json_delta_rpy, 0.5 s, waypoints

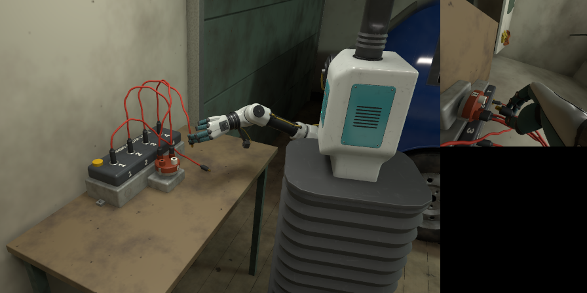R 484 -191 1016, 95 4 -32, 3 98 20, 8, tips 16 31 125, 25 57 126, 8 52 126, -10 43 56, -22 42 51. Base. Camera 182 881 1567, 16 -87 -47, -98 -20 3

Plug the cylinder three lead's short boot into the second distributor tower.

{"arm": {"position": {"x": 66.9, "y": 58.2, "z": -13.0}, "rotation": {"roll": 2.6, "pitch": -9.4, "yaw": -3.1}, "grip": 0.00, "thumb": {"thumb_x": 2.1, "thumb_y": 29.3, "thumb_z": -10.9}, "index": {"index_x": -4.4, "index_y": -15.0, "index_z": -5.8}, "middle": {"middle_x": -3.0, "middle_y": -14.0, "middle_z": -7.0}, "ring": {"ring_x": -0.1, "ring_y": 0.2, "ring_z": -0.1}, "little": {"little_x": 0.4, "little_y": 0.0, "little_z": -0.1}}, "base": {"forward": 0.0, "left": 0.1, "turn_left": 0.0}}
